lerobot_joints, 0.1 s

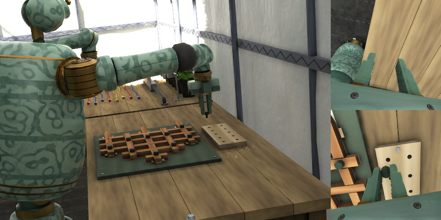R joints 107 28 -103 65 -113 98 -53, 638 -221 73, 1 -1 -100, 86 -52 1, 15. L joints 111 55 -90 99 136 -119 -37, 523 303 158, 0 0 -100, 85 -53 0, 37. Torso joints 236. Base. Camera -740 -1434 515, 68 70 -23, 70 -71 -10
{"right_j1.pos": 106.9, "right_j2.pos": 27.9, "right_j3.pos": -102.9, "right_j4.pos": 64.6, "right_j5.pos": -112.5, "right_j6.pos": 98.2, "right_j7.pos": -53.1, "right_grip.pos": 14, "left_j1.pos": 111.2, "left_j2.pos": 55.3, "left_j3.pos": -90.0, "left_j4.pos": 99.3, "left_j5.pos": 135.9, "left_j6.pos": -118.6, "left_j7.pos": -37.5, "left_grip.pos": 33, "t1.pos": 235.8, "forward.pos": 0.0, "left.pos": 0.0, "turn_left.pos": 0.0}

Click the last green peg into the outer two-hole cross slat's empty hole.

{"right_j1.pos": 107.5, "right_j2.pos": 31.6, "right_j3.pos": -101.3, "right_j4.pos": 81.6, "right_j5.pos": -114.8, "right_j6.pos": 98.4, "right_j7.pos": -39.7, "right_grip.pos": 0, "left_j1.pos": 111.1, "left_j2.pos": 55.3, "left_j3.pos": -90.0, "left_j4.pos": 99.4, "left_j5.pos": 135.8, "left_j6.pos": -118.5, "left_j7.pos": -37.5, "left_grip.pos": 33, "t1.pos": 236.0, "forward.pos": 0.0, "left.pos": 0.0, "turn_left.pos": 0.0}
